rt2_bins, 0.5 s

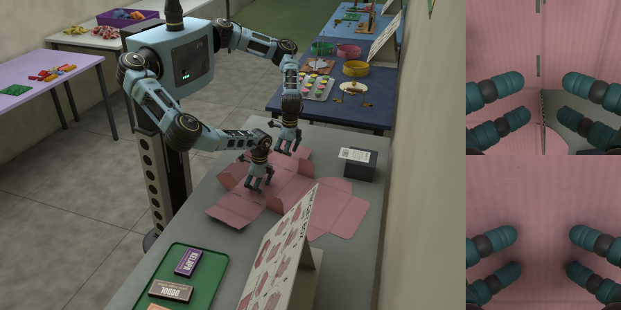R 422 -21 -1, 0 0 -100, -1 100 0, 39, tips 19 -27 112, 19 27 112, -19 27 112, -19 -28 112. L 450 144 78, 0 0 -100, -1 100 0, 27, tips 19 21 109, 19 -22 109, -19 -19 112, -19 20 112. Base. Camera 1005 -967 919, -49 66 -57, 81 58 -3

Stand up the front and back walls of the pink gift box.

0 128 128 128 128 128 128 151 128 128 128 128 128 128 128 128 128 128 128 128 161 127 105 128 128 128 205 128 128 128 128 128 128 128 129 127 128 127 127 128 128 128
